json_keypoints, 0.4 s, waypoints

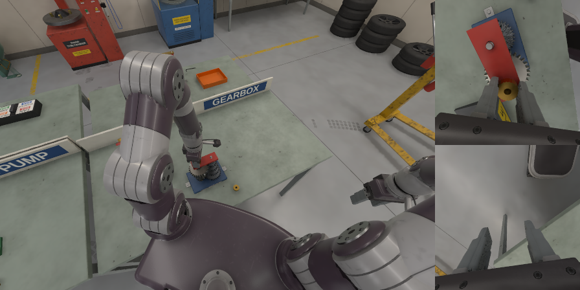R 314 -397 1110, 0 -1 -100, -21 98 -1, 54. L 314 217 1024, -1 0 -100, -98 -22 1, 30. Base. Camera 8 22 1688, 52 17 -83, 31 -95 0
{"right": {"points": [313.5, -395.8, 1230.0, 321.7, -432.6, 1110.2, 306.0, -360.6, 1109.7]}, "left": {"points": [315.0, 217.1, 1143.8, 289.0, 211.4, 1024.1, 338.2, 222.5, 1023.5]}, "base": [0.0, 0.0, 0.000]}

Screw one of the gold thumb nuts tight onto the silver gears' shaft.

{"right": {"points": [313.9, -395.8, 1229.9, 322.0, -432.6, 1110.1, 306.3, -360.6, 1109.6]}, "left": {"points": [314.4, 217.2, 1143.3, 304.5, 223.3, 1023.4, 322.1, 211.2, 1023.3]}}
